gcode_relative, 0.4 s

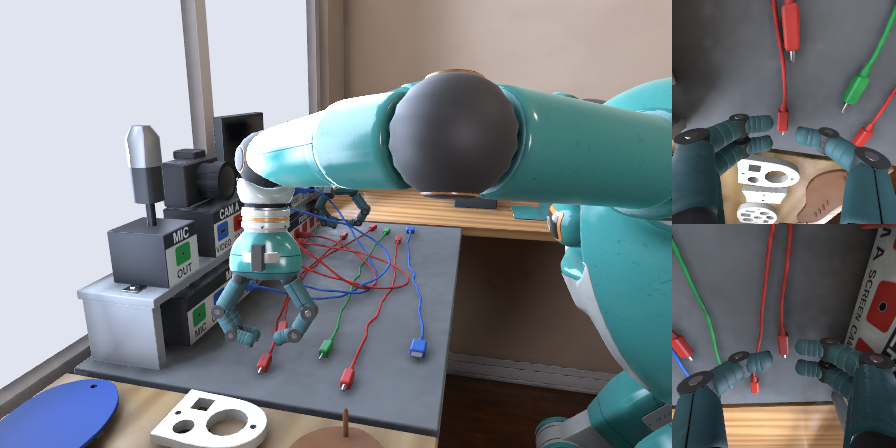R 591 -231 31, -1 -20 -98, 100 0 -1, 21, tips 0 -19 129, 12 19 131, -12 19 130. L 549 317 30, -3 19 -98, -99 -14 0, 20, tips 0 19 129, 12 -18 131, -12 -18 131. Base. Camera 308 833 346, 26 -93 -27, -96 -27 -1

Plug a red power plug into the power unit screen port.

T1 G91 G1 X0.4 Y-0.1 Z-23.2 A0.0 B0.0 C0.0 S20.7
T2 G91 G1 X0.0 Y-0.5 Z-22.2 A0.0 B0.0 C0.0 S20.7
